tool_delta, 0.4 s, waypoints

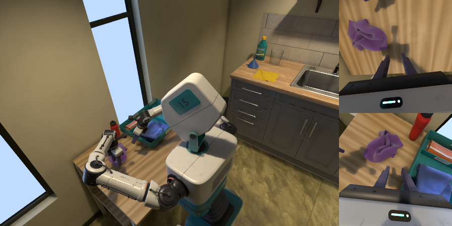R -312 1016 1014, -42 89 15, 34 0 94, 43. L -404 1018 823, -9 99 9, 75 13 -65, 43. Base. Camera 1132, -4 62 79, 100 7 0

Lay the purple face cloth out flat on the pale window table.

R511496518500505499500 L498490509501500500500 B500500500
